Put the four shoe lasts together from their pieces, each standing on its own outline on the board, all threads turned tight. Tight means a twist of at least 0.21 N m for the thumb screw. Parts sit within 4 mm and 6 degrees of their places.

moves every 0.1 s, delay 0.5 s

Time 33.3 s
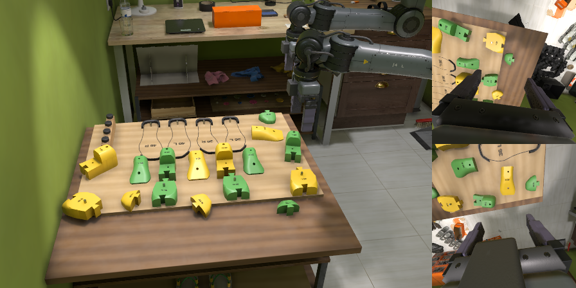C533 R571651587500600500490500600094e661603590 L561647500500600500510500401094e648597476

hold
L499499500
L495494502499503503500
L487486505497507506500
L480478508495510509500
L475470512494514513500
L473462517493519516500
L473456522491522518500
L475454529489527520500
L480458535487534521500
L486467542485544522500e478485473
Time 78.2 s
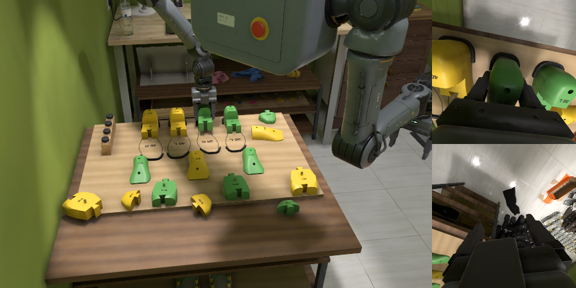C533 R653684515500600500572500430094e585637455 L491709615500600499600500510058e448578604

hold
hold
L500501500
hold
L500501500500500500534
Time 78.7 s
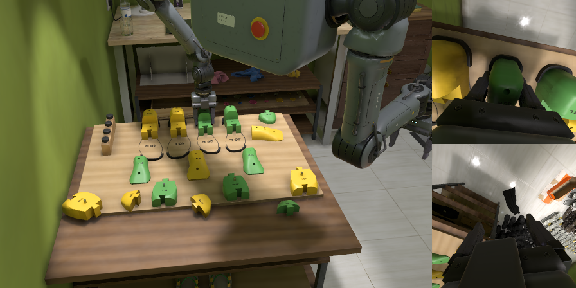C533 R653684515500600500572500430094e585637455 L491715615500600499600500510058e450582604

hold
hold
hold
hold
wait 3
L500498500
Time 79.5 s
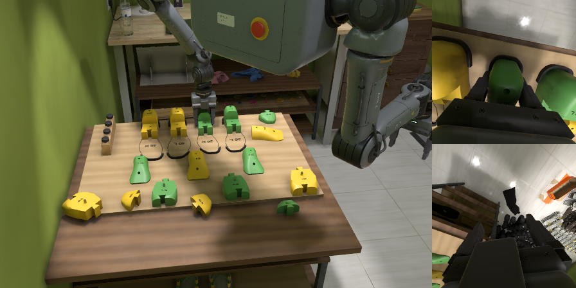C533 R653684515500600500572500430094e585637455 L490715615500600499600500510065e450582604

L501488498
L502477492
L506474475
L511478457
L514488444
L514496439500499500500
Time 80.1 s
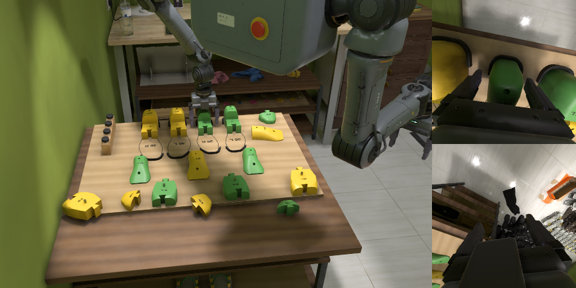C533 R653684515500600500572500430094e585637455 L491714615500600499600500510092e449581604

L516499437
L516500438
L515500438500499500500e512524497
L515500438
L516499438
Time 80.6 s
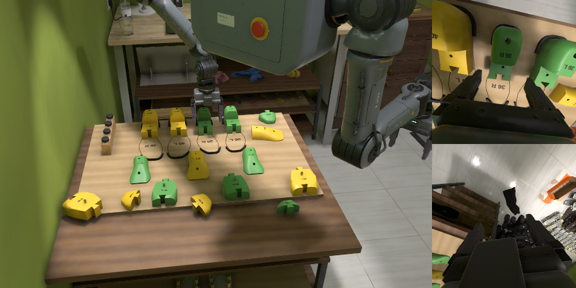C533 R653684515500600500572500430094e585637455 L494704598500600499600500510092e445577603

L515500437
L515500438500499500500
L515499438
L515499438
L515500439
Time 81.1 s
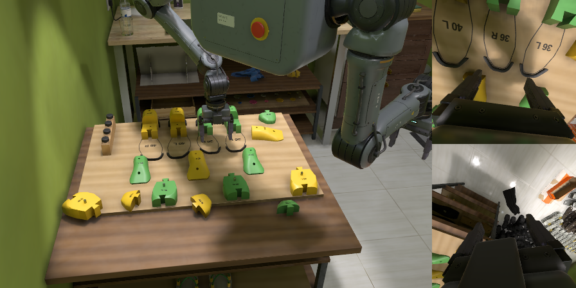C533 R653684515500600500572500430094e585637455 L503703563500600500599500512092e450589601

L514500446500499500500
L511500454
L507503471
L504505486
L501503496
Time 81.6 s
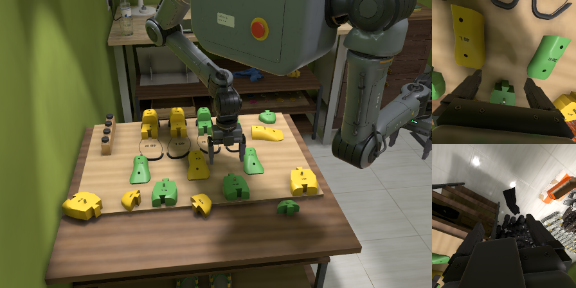C533 R653684515500600500572500430094e585637455 L511703528500600500599500512092e460610590

hold
hold
hold
hold
L500501500
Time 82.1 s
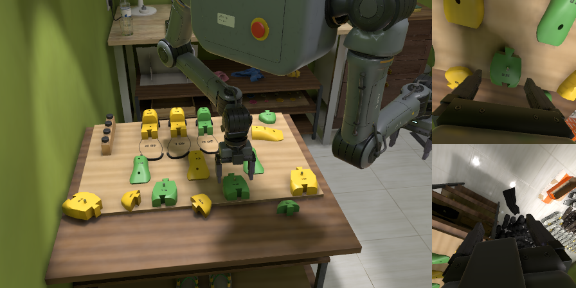C533 R653684515500600500572500430094e585637455 L516704507500600500599500513092e469623578

hold
L500500500
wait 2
L502513500
L504525500500499500500
L504528500
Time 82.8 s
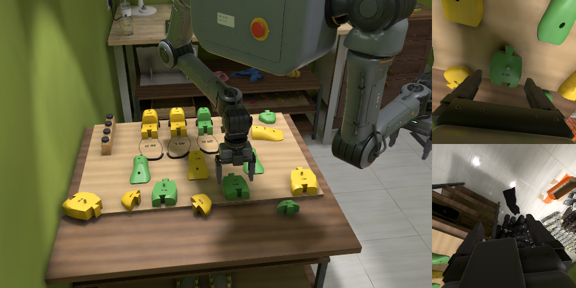C533 R653684515500600500572500430094e585637455 L516704507500600500599500513092e469623579

L501525500
L500515500
hold
L500500500
hold
hold
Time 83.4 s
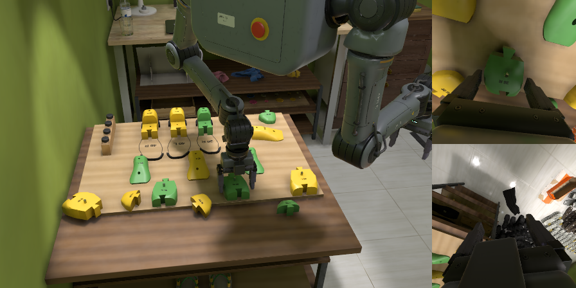C533 R653684515500600500572500430094e585637455 L517714507500600500599500514092e475624579

hold
L500500500501500500460
L500500500501500500460
L500500500500500500460
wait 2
L500499500500500500460
L500500500500500500490
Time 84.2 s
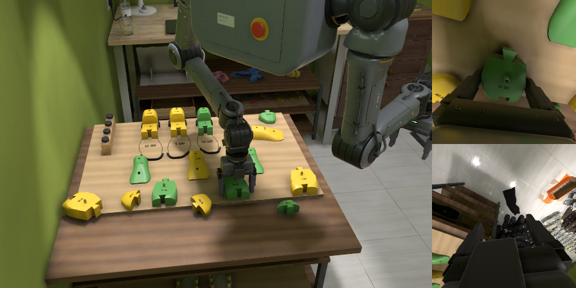C533 R653684515500600500572500430094e585637455 L517717507500600500599500514092e477625578

L500500500500500500490
L500499500500500500490
hold
hold
hold
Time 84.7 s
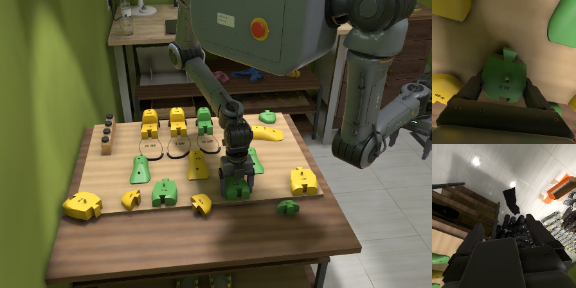C533 R653684515500600500572500430094e585637455 L517717507500600500599500514080e477625579

hold
L500500500
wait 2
L499488502
L497478509
L491479527
L487484544e477472529
L484489555
L483493558
L482495558
L482496559
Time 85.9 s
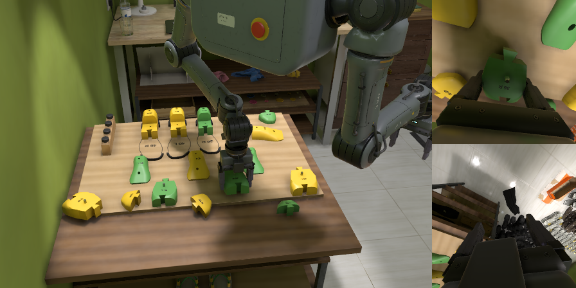C533 R653684514500600500572500430094e585637455 L515710513500600500599500514080e471621583

L482496559
L482496559
L482495559
L483495558
L484496552
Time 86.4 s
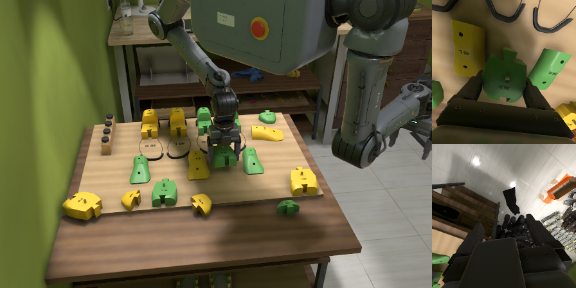C533 R653684515500600500572500430094e585637455 L506706544500600500599500514080e458599598

L487498544
L492504529
L495510515
L499508505
hold
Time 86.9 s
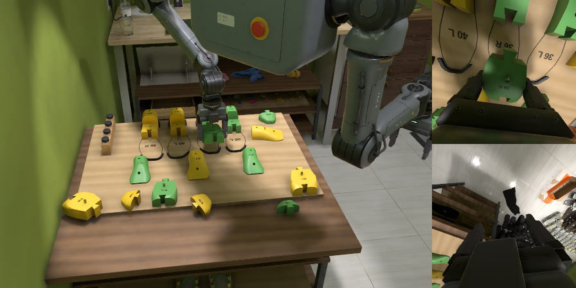C533 R653684515500600500572500430094e585637455 L497704576500600500599500514080e447581603

hold
hold
L499500500
hold
hold
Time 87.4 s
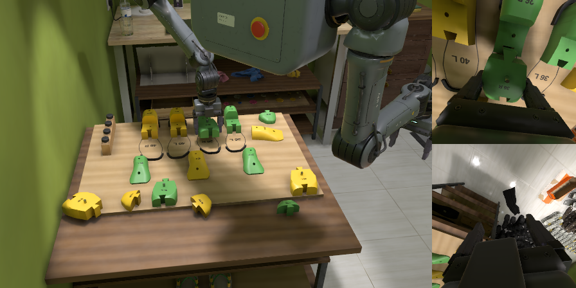C533 R653684515500600500572500430094e585637455 L495706585500600500599500514080e446579603

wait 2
L500500501500498499500
L501502501500496499500
L500502501
L501502501
L500502501
hold
L500501500
L500502500
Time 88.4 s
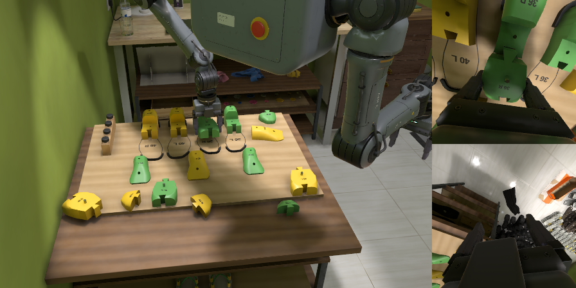C533 R653684515500600500572500430094e585637455 L494707585501600500599499517080e446579603

hold
hold
hold
L499506500500501500500e505503502
L497512500500502500500
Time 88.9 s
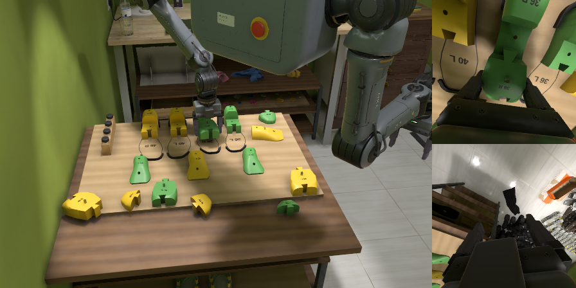C533 R653684515500600500572500430094e585637455 L494708585501600500598499518080e447580603

L498514500500502500500
L498513500
L500511500
L500509500
L499505500
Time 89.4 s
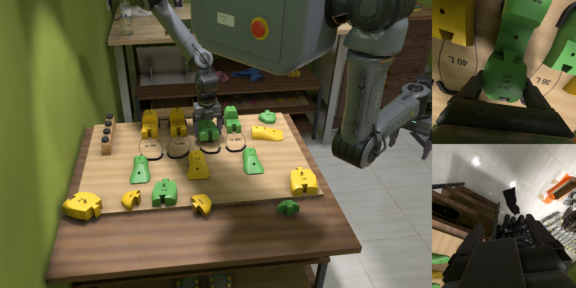C533 R653684515500600500572500430094e585637455 L494711585501600500599499517080e448581603

hold
L500501500
hold
L500501500500501500510
L500501500500501500508
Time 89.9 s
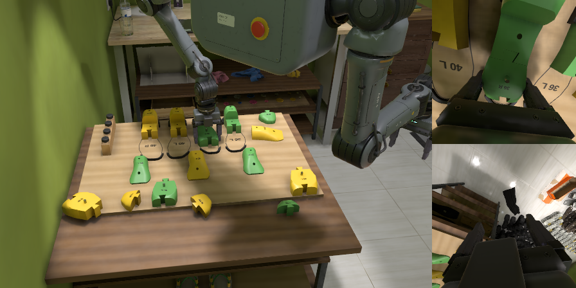C533 R653684515500600500572500430094e585637455 L494717585500600500599500515080e450585603

hold
hold
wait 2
L500498500
L500488500
L501476501
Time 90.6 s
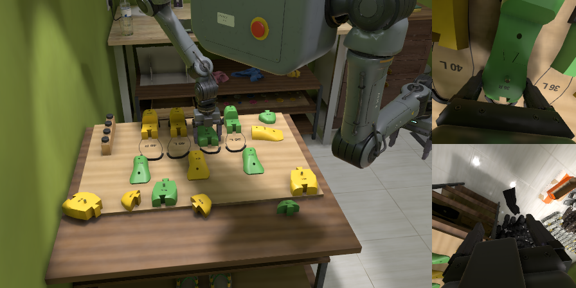C533 R653684515500600500572500430094e585637455 L493717585500600500599500515087e450586603

L507464505
L516458510
L531468520
L544483528499501500500
L552492531499502500500
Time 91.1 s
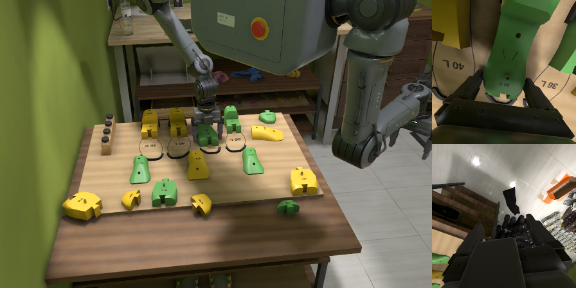C533 R653684515500600500572500430094e585637455 L494713585500600500599500514088e450584603

L552495532e538514515
L551496531500501500500
L551495532501502500500
L551495531
L551496531500501501500
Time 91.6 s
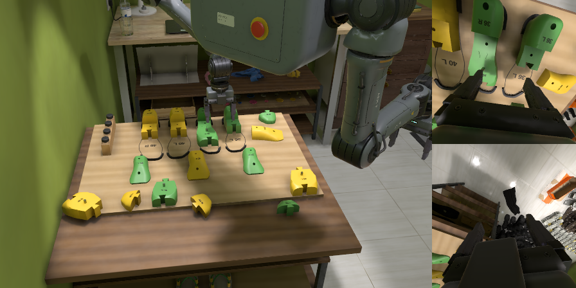C533 R653684515500600500572500430094e585637455 L509698595501600500599499513088e450578606

L550496530500502501500
L546498528
L535511522
L524524514
L511528506
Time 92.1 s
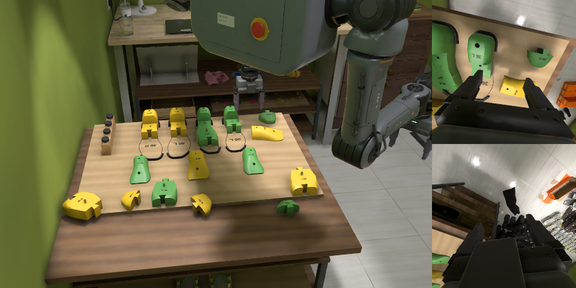C533 R653684515500600500572500430094e585637455 L541695613500600500599500511088e478587613

L503524502
L499513501
L499504500500501499500
hold
L499500500
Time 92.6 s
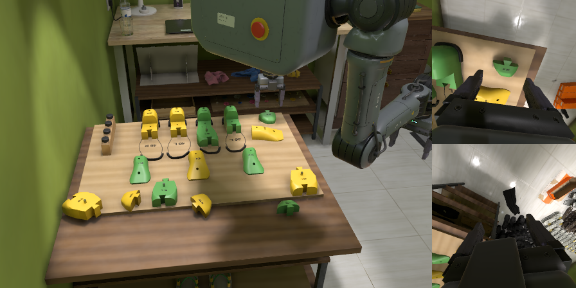C533 R653684515500600500572500430094e585637455 L558701623499600500600501509088e495591612

hold
hold
hold
hold
L499510501
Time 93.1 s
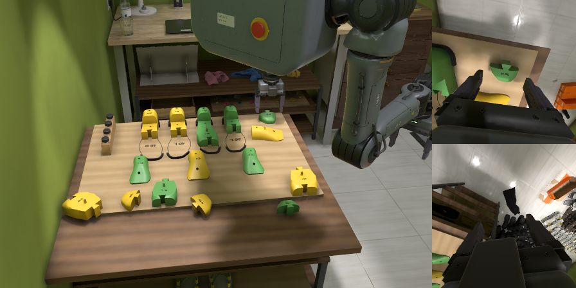C533 R653684515500600500572500430094e585637455 L558706623500600500600500508088e498594610

L499519502501499500500
L500522500
L500519500
L500511500500500500500
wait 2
L500500500500500500460
L500500500500500500460
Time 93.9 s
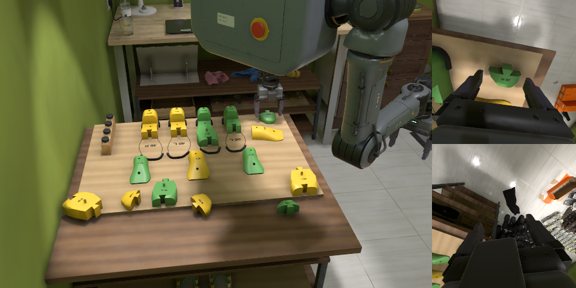C533 R653684515500600500572500430094e585637455 L557713624500600500600500509088e501598608

L500500500500500500460
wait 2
L500500500500500500460
L501500500500500500490
L501500500500500500490
L500500500500500500490
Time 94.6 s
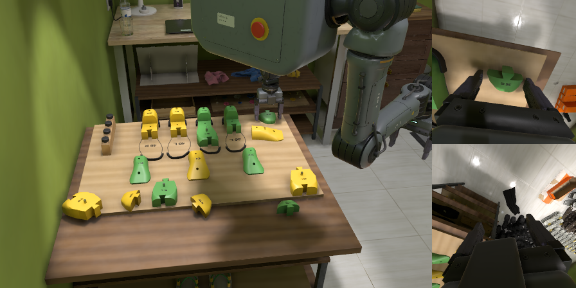C533 R653684515500600500572500430094e585637455 L557716624500600500600500509074e502599607

hold
hold
hold
hold
L499487499e494491506
L495474496e484484511
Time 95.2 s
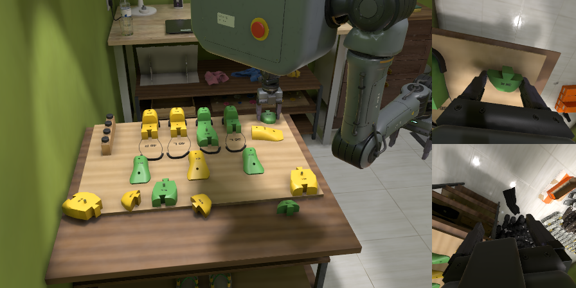C533 R653684515500600500572500430094e585637455 L557716624500600500600500509070e502599607

L483468487
L470469475
L459481466
L453493462
L451499459
L451501459
L452501459
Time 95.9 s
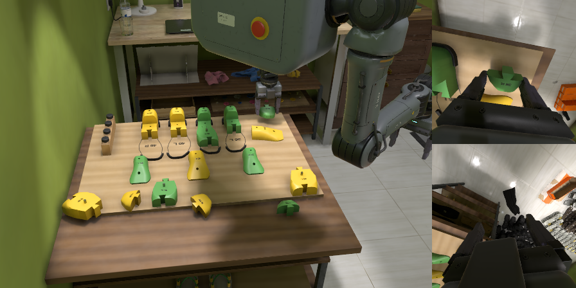C533 R653684515500600500572500430094e585636455 L554706621500600501600500509070e494594611

L452501459e465488492
L451501459e467486491
L452500460499500500500
L456500463
L463502469
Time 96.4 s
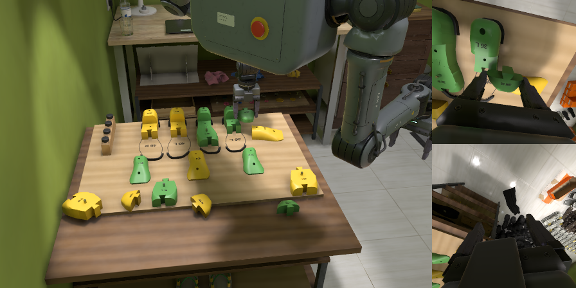C533 R653684515500600500572500430094e585636455 L529701601500600501600500509070e469588610

L475507479
L487512489
L496509496
L499503499
hold
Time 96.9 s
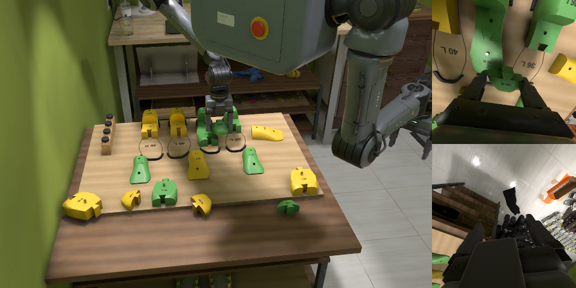C533 R653684515500600500572500430094e585636455 L503701579500600500600500509070e450581605

hold
hold
hold
hold
hold
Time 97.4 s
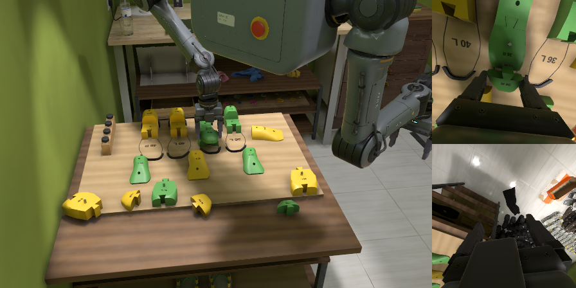C533 R653684515500600500572500430094e585636455 L495705573500600500600500509070e447581603

hold
L501501501
L502503501
hold
L500502500
L499502500
L500502500
L500502500
L500502500
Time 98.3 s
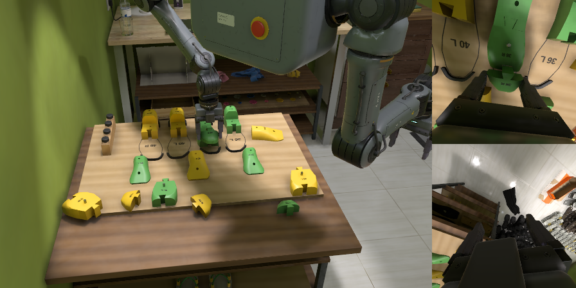C533 R653684515500600500572500430094e585636455 L496706573500600500600500509070e447582603

hold
hold
hold
L500507500
L500513500
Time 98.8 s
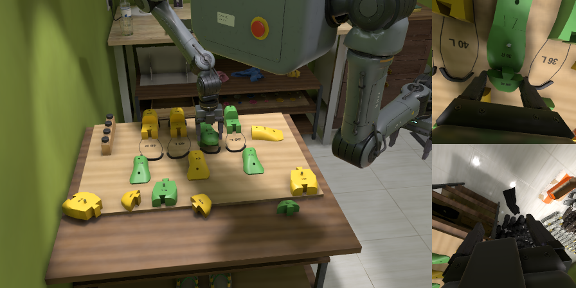C533 R653684515500600500572500430094e585636455 L496707573500600500600500509070e448583603

L501514499
L500513500
L500512500
L500510500
hold
L500501500
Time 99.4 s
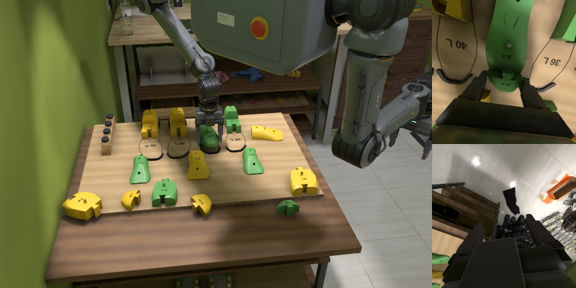C533 R653684515500600500572500430094e585636455 L496710573500600500600500509070e449585602

hold
hold
L500501500500500500510
L500501500500500500506
hold
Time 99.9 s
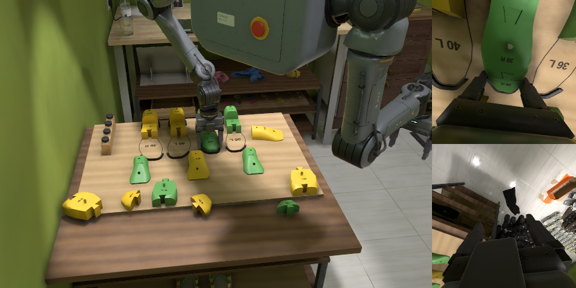C533 R653684515500600500572500430094e585636455 L496716573500600500600500509070e451588602

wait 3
L501493499
L503481498
L515474493500501500500
L534476485500502500500e516506507
L550484477500502500500e533522507
L557493474500503500500e545533504
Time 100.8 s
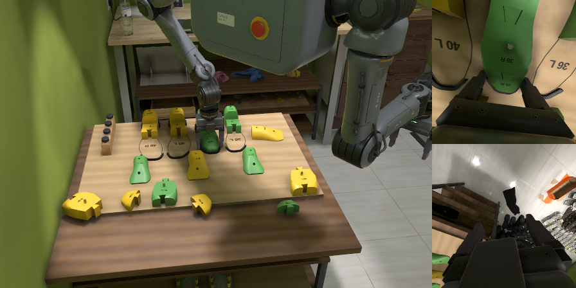C533 R653684515500600500572500430094e585636455 L496715573500600500600500509076e451589602

L554498474500503500500
L548500477500502500500
L536502483
L522505490500501500500
L509505495
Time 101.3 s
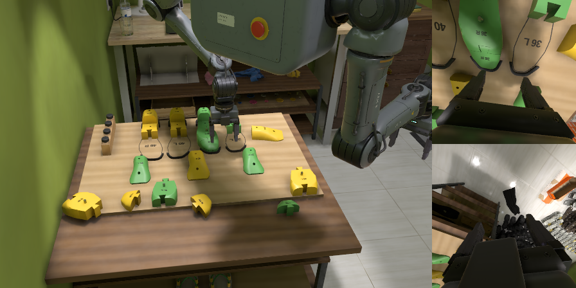C533 R653684515500600500572500430094e585637455 L512705565500600500600500507076e457590604

hold
hold
hold
hold
L500500500
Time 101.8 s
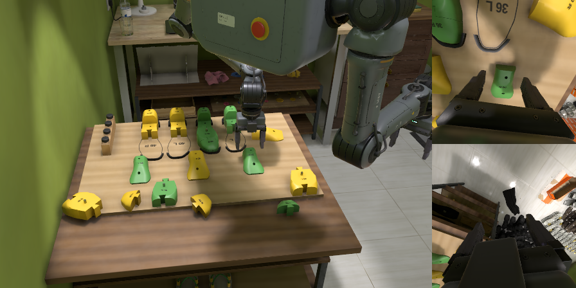C533 R653684515500600500572500430094e585637455 L532706556500600500600500503076e478605602

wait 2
L500512501500500501489
L500524501
L500526499
L500522500
L501513501
L500504500
hold
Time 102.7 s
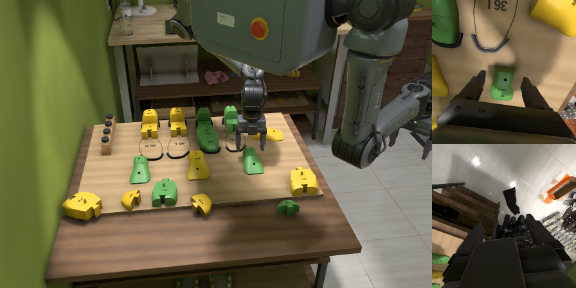C533 R653684515500600500572500430094e585637455 L532711556499600500600501503076e479607600

hold
hold
hold
L500500500500500500460
L500500500500500500460
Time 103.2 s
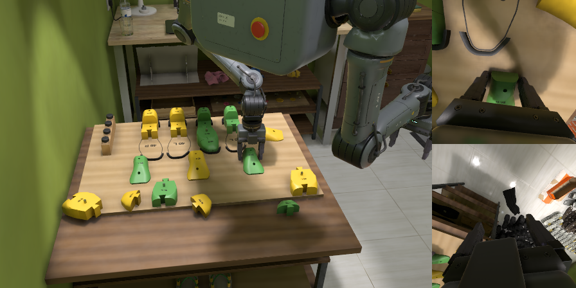C533 R653684515500600500572500430094e585637455 L532717556499600500600501503065e480609599

L500500500500500500460
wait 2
L500500500500500500460
L500500501500500500490
L500500501500500500490
L500500500500500500490
hold
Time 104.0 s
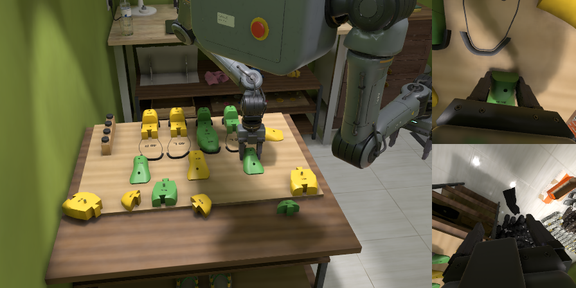C533 R653684515500600500572500430094e585637455 L532717556499600500600501503052e480609599

hold
hold
L500500500
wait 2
L497490504
L492480510
L481480523500501500500
L471484535
L464485543e464463514
L463485545e463460511
